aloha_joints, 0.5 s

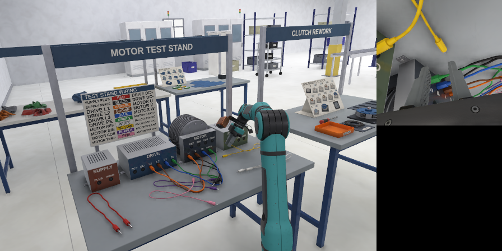R joints 32 14 91 31 84 -113, 715 -283 83, 15 50 -85, -96 27 -1, 28. Base. Camera -438 643 735, 82 -46 -33, -51 -86 -5
[0.567, 0.253, 1.597, 0.533, 1.473, -1.970, 0.25, 0.000, 0.000, 0.000]

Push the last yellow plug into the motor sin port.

[0.546, 0.271, 1.573, 0.474, 1.528, -2.062, 0.25, 0.000, 0.000, 0.000]
